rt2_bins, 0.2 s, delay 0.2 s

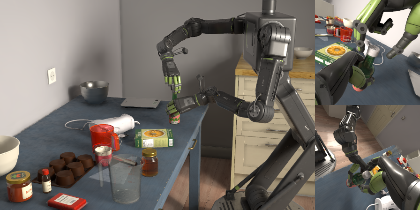R 455 -18 199, -2 0 -100, -24 97 0, 55, tips 15 12 124, 24 82 125, 7 82 125, -10 40 66, -22 40 59. L 470 -27 104, 52 -66 -54, -81 -58 -7, 30, tips 16 -19 123, 22 -60 125, 3 -67 125, -13 -71 121, -29 -65 109. Camera 588 2037 753, -2 -96 -29, -100 3 -1

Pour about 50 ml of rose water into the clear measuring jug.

0 128 128 129 128 127 205 110 128 128 128 128 128 128 128 128 128 128 128 128 128 128 128 128 128 128 128 128 128 215 129 128 128 128 127 129 128 128 128 128 128 128 128 128 128
